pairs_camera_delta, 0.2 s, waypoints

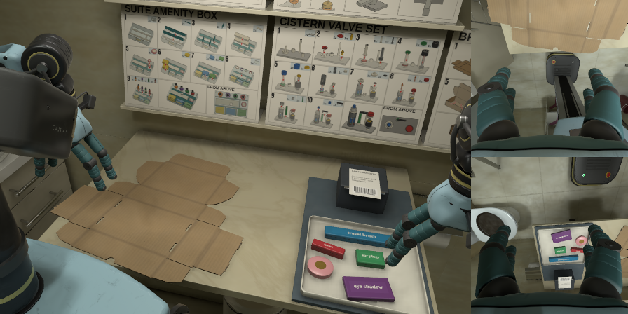R 297 149 573, -2 84 54, -95 -18 24, 112, tips 19 -66 131, 19 66 131, -19 66 131, -19 -66 131. L -304 29 751, -2 84 54, 95 18 -24, 112, tips 19 66 131, 19 -66 131, -19 -66 131, -19 66 131. Base. Camera 690, 2 -84 -55

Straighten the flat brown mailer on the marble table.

R: position x=+1 y=+1 z=-1 rotation rx=+0.1 ry=+0.0 rz=+0.1 | L: position x=+1 y=+0 z=-1 rotation rx=+0.1 ry=+0.0 rz=+0.1 | base forward=+2 left=+11 turn_left=+3.4
